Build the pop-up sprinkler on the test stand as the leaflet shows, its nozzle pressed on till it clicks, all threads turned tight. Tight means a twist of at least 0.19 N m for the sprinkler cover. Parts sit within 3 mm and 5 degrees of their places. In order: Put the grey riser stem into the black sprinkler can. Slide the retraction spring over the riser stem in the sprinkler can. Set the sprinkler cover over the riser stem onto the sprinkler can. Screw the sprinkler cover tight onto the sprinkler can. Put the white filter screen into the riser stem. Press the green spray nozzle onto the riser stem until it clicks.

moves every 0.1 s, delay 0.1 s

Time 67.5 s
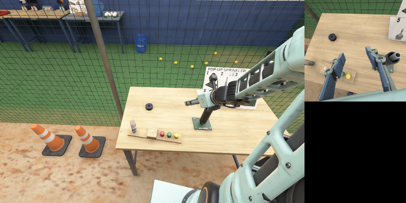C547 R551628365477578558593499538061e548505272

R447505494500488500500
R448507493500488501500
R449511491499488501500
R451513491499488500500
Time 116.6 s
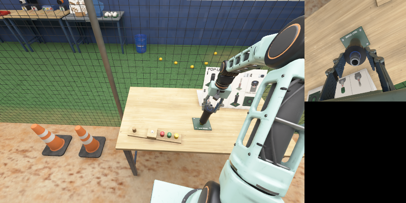C547 R589654374500600499412501547056e568529308

R499499501502551501500
R499499501502551501500
R500499501502551501500
R500499501502550501500
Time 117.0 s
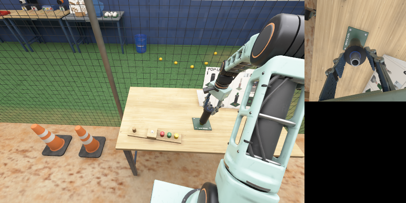C547 R589654374501600499469501595056e561528311

R500499501502547501500
R499499501502536501500
R499499502502525500500
R499499502502521500500e497498499
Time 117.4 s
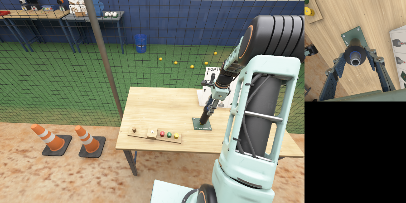C547 R589654374500600498530501595056e557529313

R499499502502520500500
R499499502502520500500
R499499502502521500500
R499499502502521500500
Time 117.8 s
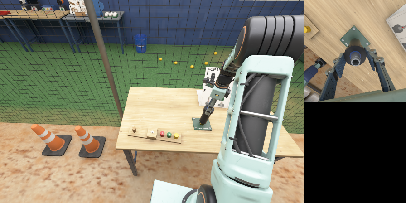C547 R589654374500600499558501581056e555529314

R499499502502520500500
R499499502502514500500
R500500500500494500500
hold
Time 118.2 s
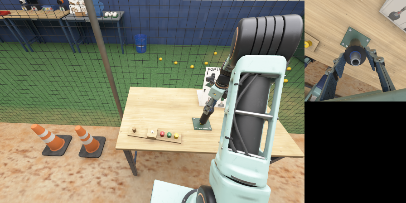C547 R589654374500600499574501567056e554529315

hold
hold
hold
R500500500500498500516
hold
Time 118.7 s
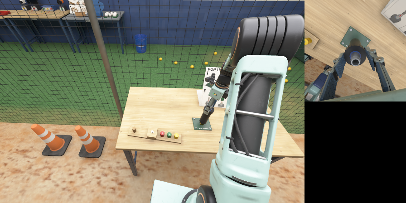C547 R589654374500600499570501571056e554529314

hold
hold
R500496499
R500486499
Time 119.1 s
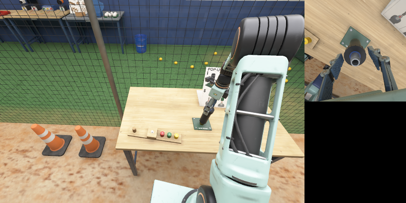C547 R589654374500600499569501573072e554529314

R498474499
R495462500502500502500
R484462499504500504500
R467475495505500506500
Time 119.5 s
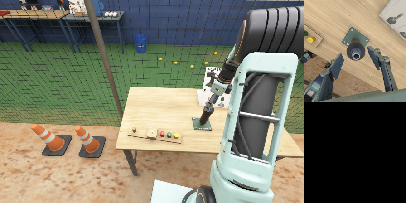C547 R588641374498600501569500572072e552522306

R453490493506500507500
R448504492506500507500
R449513489506500507500
R451518487507500508500
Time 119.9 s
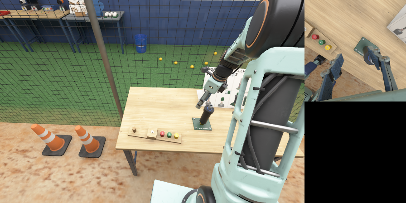C547 R568638371489599510569500573072e548515298

R452521485507500508500
R454523484507500508500
R455524483507500507500
R456525482506500507500
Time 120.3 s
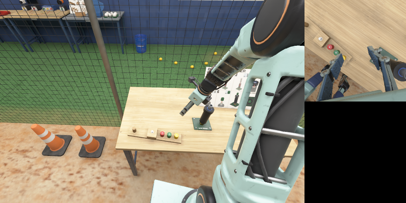C547 R546648365478595521569500572072e549513294

R463523483505500507500
R472519486504500505500
R479515489504500504500
R481515490503500504500
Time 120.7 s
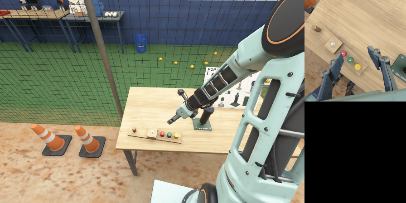C547 R531657358470591529569500572072e558516296

R482517488502500504500
R483515488502500503500
R484511491503500503500
R484509494504500504500e553546503
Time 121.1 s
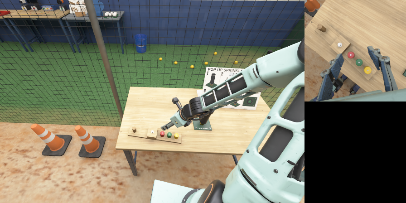C547 R523663353466589532570500572072e589533297

R482511494504499504500e535540507
R479516491504500504500e531547511
R475522489505500505500
R475523492505500505500
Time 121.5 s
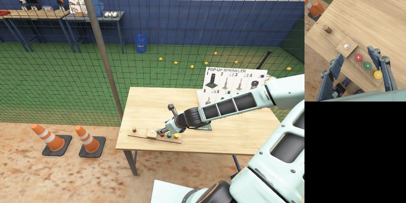C547 R514669350462584538570500572072e604555302

R482519497503500504500
R489513499502500503500
R496505500
hold
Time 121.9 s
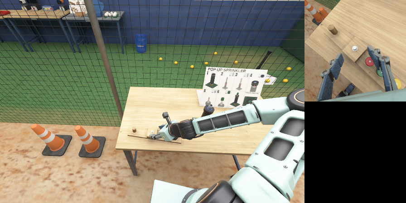C547 R507676349457580542570500572072e609571305

hold
hold
R495502505500501500463
R490505510
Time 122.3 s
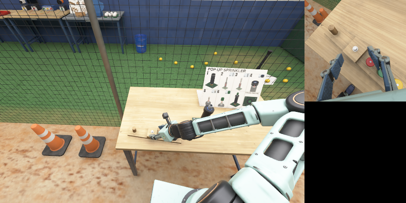C547 R507676349457580542570500571072e608571306

R489509511499501499500
R490512510
R493511507
R496508504
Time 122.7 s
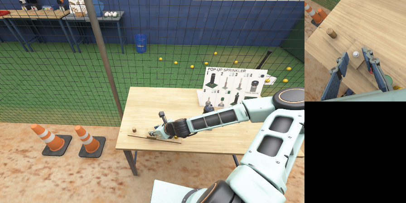C547 R503680353459581542571500571035e604576312

R498504502
hold
hold
hold
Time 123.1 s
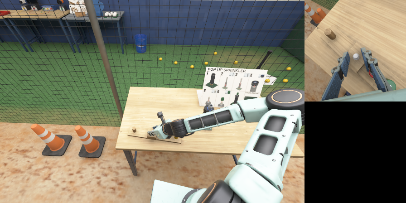C547 R502682354459581542571500571035e603577313

R500501500500500500473
R500502500
hold
hold
hold
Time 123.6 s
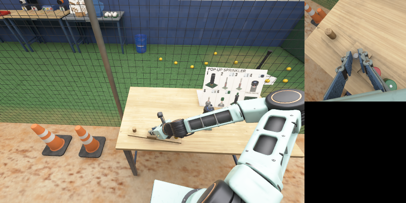C547 R502682354458581541571500571017e603577313

hold
hold
R498500501
R499500501500500500500
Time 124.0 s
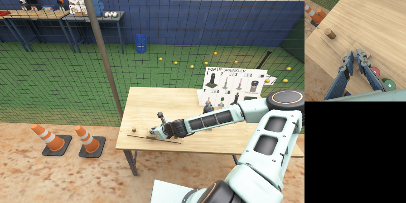C547 R502682354458581542571500571011e603577313

hold
hold
hold
R500492500
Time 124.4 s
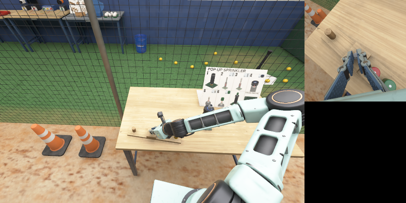C547 R502682354458581542571500571011e603577313

R500482500
R502470501500501500500
R506461504500504500500
R517459510500508500500
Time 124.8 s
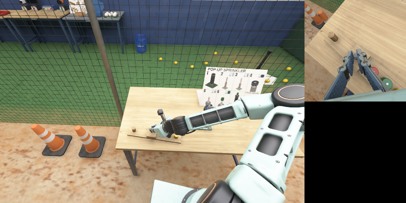C547 R503672355459581543572500569011e602563309

R528462516500511500500
R537465519500512500500
R542467519500513500500e501460462
R544470516500513500500e499465462
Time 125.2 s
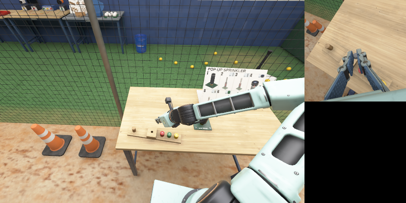C547 R516655361467581548582500557011e602544295

R547471514500513500500e493463461
R546473512501513500500e487464462
R547474510501513500500e481465464
R550475507500513500500e475465466
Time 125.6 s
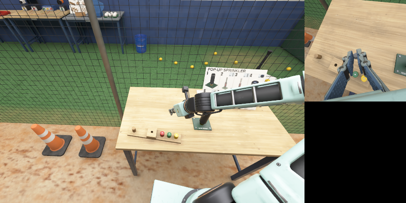C547 R536643367477581555592500539011e596527278

R549477505500513500500
R551479503500513499500e476476473
R552481501500513499500e492489473
R548486500500512500500e507500477
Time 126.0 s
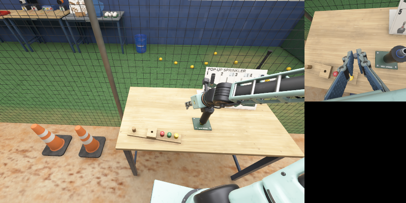C547 R559633369488581558598499521011e588517265

R545491500500511500500e511504482
R534497501500508500500e506503491
R522501502500505500500
R511501502
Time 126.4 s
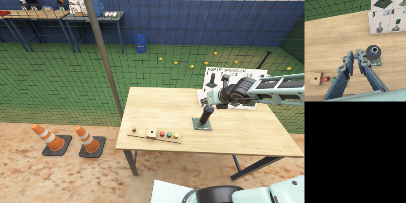C547 R576630369496581559600500507011e592519260

hold
R501500500500501499500
hold
hold
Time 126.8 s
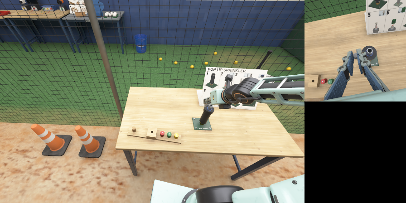C547 R578630369498580559600499505011e590518261

R508501503
R517501507
R522502509500500501500
R521503508
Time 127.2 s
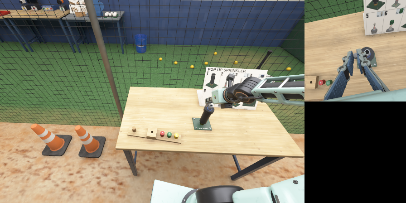C547 R582631371497581559600499505011e598524260

R516502506
R510502504
R505504502
R501506501
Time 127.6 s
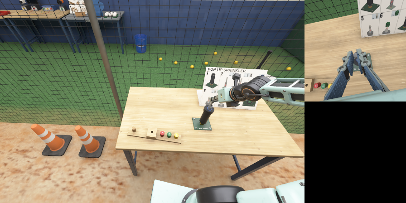C547 R589632373497581559600500505011e602527260

R500508500
R500509500
R500509500
R500509500
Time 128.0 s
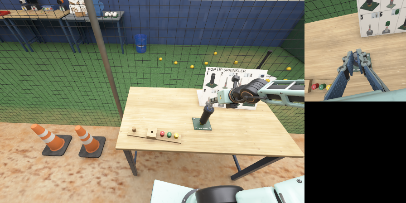C547 R589636374497580559600500505011e601527263

R500509500
R500508500
R500506500
R500504500
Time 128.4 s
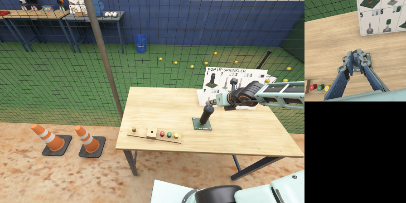C547 R589639374497581559600500505011e600527265

R500502500
R500502500500500500500
hold
hold
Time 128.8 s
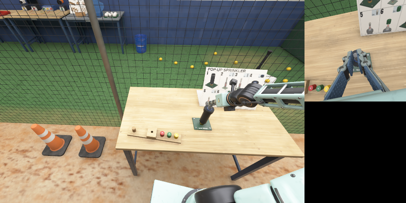C547 R589640374497580560600500505011e600527266

R500500500
hold
hold
hold
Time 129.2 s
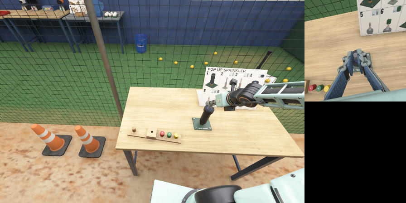C547 R588640374497580559600500505011e600527266

R500500500500500500526
hold
hold
hold
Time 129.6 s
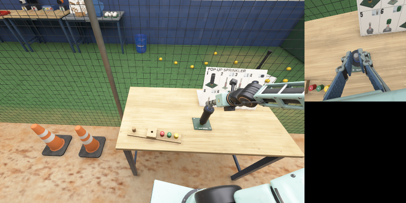C547 R588640374497580559600500505030e600527266

hold
hold
hold
R500494497
R500486493
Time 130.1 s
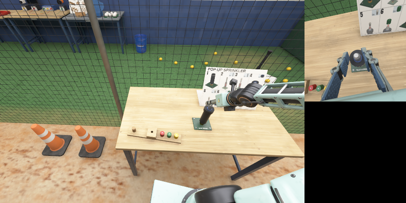C547 R588639373497580559600500505038e600526264

R491481485500495500500
R479483478499489500500
R469495474499485501500
R462510474499483501500
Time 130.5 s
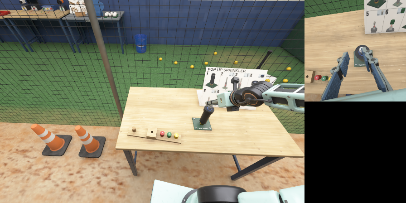C547 R581632365489581558598500518038e604529252

R459521477500482500500
R460526479500482500500
R462530479499482501500
R464533480499483500500
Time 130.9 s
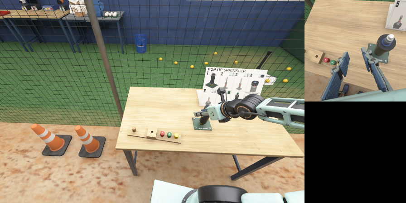C547 R563643355475581553590500544038e609535253

R464536482499483500500
R465536485499483500500e514523529
R466538486499482500500e518533530
R468540487499482500500e517537532
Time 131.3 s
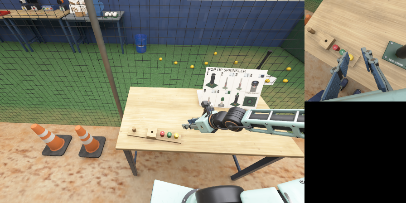C547 R547659348462581544575500566038e614544265

R471538490499484500500e513537532
R475535493499486499500
R481528498499489499500
R487519501500492500500
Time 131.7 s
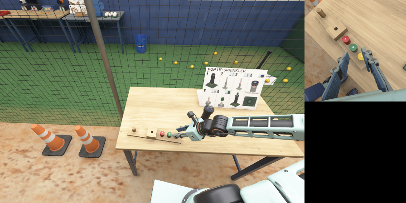C547 R536674345454582534559500581038e618558279

R494510501500496500500
hold
R500500500
hold
hold
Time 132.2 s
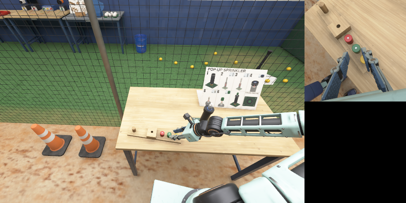C547 R535677345452582532556500583038e618560282

R499503503
R497507506
R494512508
R492515508
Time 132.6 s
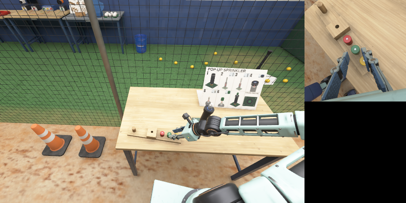C547 R533680347452582532556500583038e619565284

R492515507
R492513506
R494510504e504520503
R496507503e503516501
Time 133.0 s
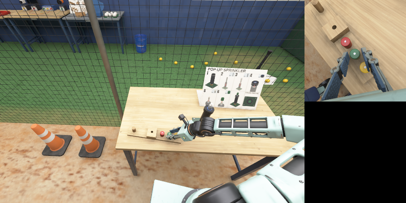C547 R530686350452582532556500583038e620575287

hold
R499501500
hold
R500500500
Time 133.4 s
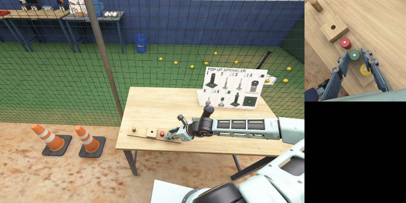C547 R529687350453582532556500583038e621577288

R500500500500500500475
hold
hold
hold
hold
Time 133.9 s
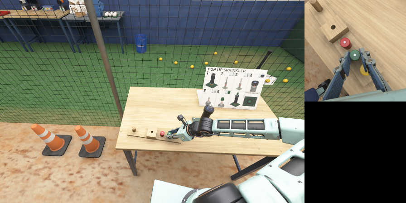C547 R529687350453582532556500583027e621577288

hold
R500499500
R500494500
R500486500
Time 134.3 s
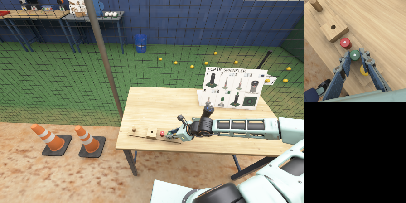C547 R529686350452582532556500583027e621576287

R501476500500502500500
R504467501499504499500
R513461502498508498500e491456486
R523461504497513497500e491456478
